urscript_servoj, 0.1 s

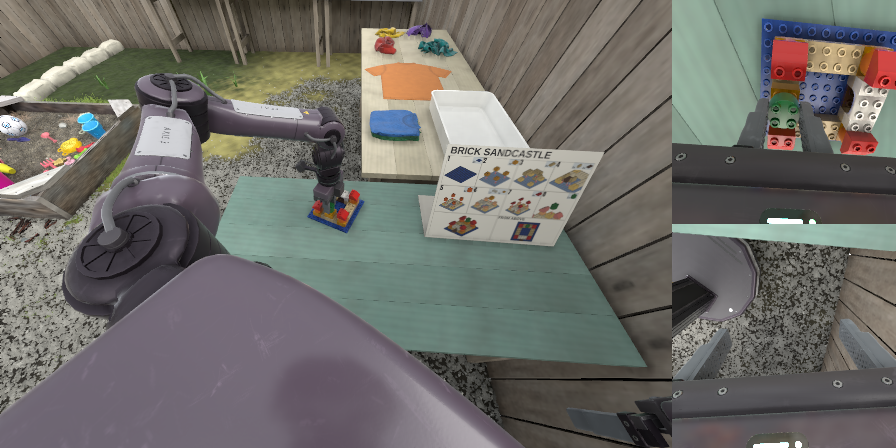R joints 159 67 -138 141 -84 28 110, 315 -266 285, 0 0 -100, 70 -71 0, 110. L joints 92 63 -112 94 -70 -1 44, 465 364 75, 0 0 -100, 97 23 0, 30. Torso joints 702. Base. Head 39 55. Camera 110 46 661, 44 36 -82, 63 -78 0
servoj([2.7750, 1.1670, -2.4103, 2.4617, -1.4624, 0.4846, 1.9247]) # right
rq_move(0) # right
servoj([1.6008, 1.1017, -1.9506, 1.6407, -1.2148, -0.0114, 0.7628]) # left
rq_move(186) # left
set_torso([0.702])
set_base([0.000, 0.000, 0.0000])
set_head([0.6837, 0.9672])

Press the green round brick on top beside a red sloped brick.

servoj([1.5891, 1.0959, -1.9526, 1.6334, -1.2030, -0.0148, 0.7611]) # left
rq_move(255) # left
set_base([0.000, 0.000, 0.0002])
set_head([0.6819, 0.9670])
